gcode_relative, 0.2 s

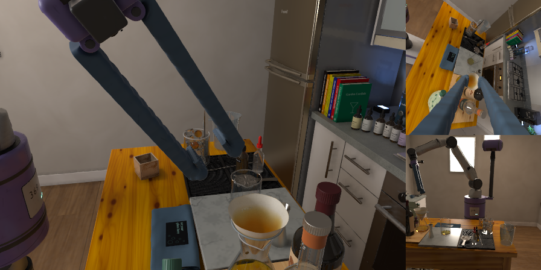R 617 -476 1310, 48 37 -80, 85 4 53, 40. Camera 531 -898 1530, 16 90 -40, 98 -17 0

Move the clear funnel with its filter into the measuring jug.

G91 G1 X4.8 Y-12.7 Z-29.9 A-5.6 B-0.4 C5.1 S39.7
